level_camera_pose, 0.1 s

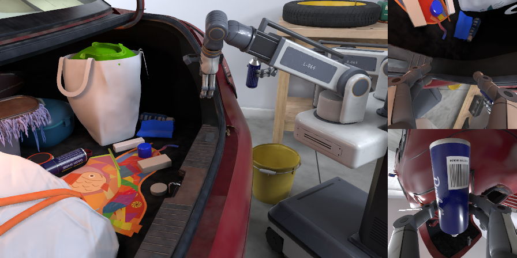R 276 410 1515, -89 18 -41, 45 31 -84, 49, tips 0 -32 145, 12 34 147, -12 33 146. L 29 341 1085, -13 84 52, -10 -54 84, 80, tips 0 49 145, 12 -48 147, -12 -48 147. Camera 1193, -1 43 90, 100 2 0
R569602629411518459545531416049t500500500i500500500m500500500 L507585521487584552490446584080t500500500i500500500m500500500

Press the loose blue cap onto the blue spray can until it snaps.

R568603629411519459545531416034t500530489i500475493m500475493 L497594519489590542495457590081i500499500m500499500
